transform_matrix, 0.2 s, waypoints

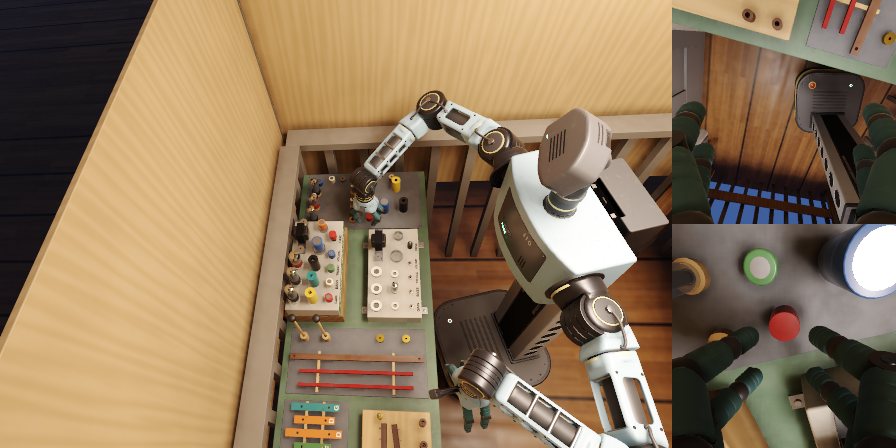R 424 -373 866, 0 1 -100, -87 48 0, 36, tips 19 -26 131, 19 26 131, -19 26 131, -19 -26 131. L 340 300 1120, 0 0 -100, 0 -100 0, 112, tips 19 66 131, 19 -66 131, -19 -66 131, -19 66 131. Base. Camera 537 432 2176, 0 -53 -85, -97 19 -12
right matrix: -0.484 -0.875 0.001 0.424 -0.875 0.484 0.006 -0.373 -0.005 0.002 -1.000 0.866; gripper: 0.036; thumb: 0.019 -0.026 0.131; index: 0.019 0.026 0.131; middle: -0.019 0.026 0.131; ring: -0.019 -0.026 0.131
left matrix: 1.000 0.000 -0.001 0.340 0.000 -1.000 0.001 0.300 -0.001 -0.001 -1.000 1.120; gripper: 0.112; thumb: 0.019 0.066 0.131; index: 0.019 -0.066 0.131; middle: -0.019 -0.066 0.131; ring: -0.019 0.066 0.131
base: 0.000 0.000 0.000

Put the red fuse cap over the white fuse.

right matrix: -0.485 -0.875 0.001 0.422 -0.875 0.485 0.006 -0.374 -0.006 0.002 -1.000 0.849; gripper: 0.030; thumb: 0.019 -0.021 0.131; index: 0.019 0.021 0.131; middle: -0.019 0.021 0.131; ring: -0.019 -0.021 0.131
left matrix: 1.000 0.000 -0.001 0.340 0.000 -1.000 0.000 0.300 -0.001 0.000 -1.000 1.120
